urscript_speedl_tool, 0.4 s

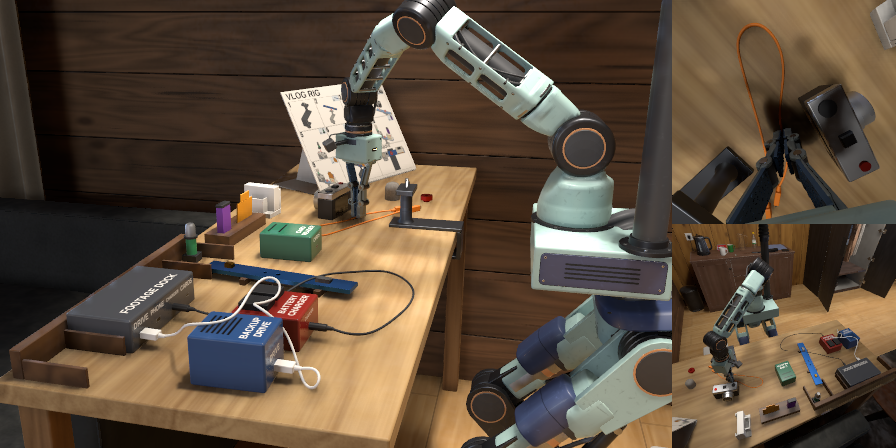R 52 482 1636, 0 100 1, -75 -1 66, 3. Base. Camera 506, 0 30 95, 100 1 0

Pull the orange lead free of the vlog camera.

speedl(in_tool([0.009, 0.004, 0.008, 0.00, 0.00, -0.13]), a=5)
rq_move(255)
set_base([0.000, 0.000, 0.000])
